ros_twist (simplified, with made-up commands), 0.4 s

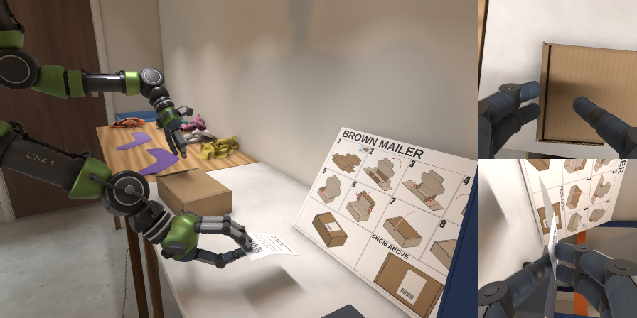R 446 -390 891, 84 -52 -15, 16 -2 99, 0, tips 0 -8 147, 12 5 145, -12 3 146. L 516 109 930, 24 0 -97, 2 -100 0, 30, tips 0 24 145, 12 -23 147, -12 -23 147. Base. Camera 195 -787 1222, 49 81 -32, 85 -52 -1

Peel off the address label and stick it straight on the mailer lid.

right_twist: {linear: {x: 0.015, y: 0.273, z: 0.032}, angular: {x: -0.01, y: -0.08, z: 0.02}}
right_gripper: {position: 0.000}
right_thumb: {thumb_x: 0.000, thumb_y: 0.000, thumb_z: 0.000}
right_index: {index_x: 0.000, index_y: 0.000, index_z: 0.000}
right_middle: {middle_x: 0.000, middle_y: -0.004, middle_z: -0.002}
left_twist: {linear: {x: 0.001, y: 0.000, z: 0.000}, angular: {x: 0.00, y: 0.00, z: 0.00}}
left_gripper: {position: 0.030}
left_thumb: {thumb_x: 0.000, thumb_y: 0.000, thumb_z: 0.000}
left_index: {index_x: 0.000, index_y: 0.000, index_z: 0.000}
left_middle: {middle_x: 0.000, middle_y: 0.000, middle_z: 0.000}
cmd_vel: {linear: {x: 0.000, y: 0.000}, angular: {z: 0.000}}
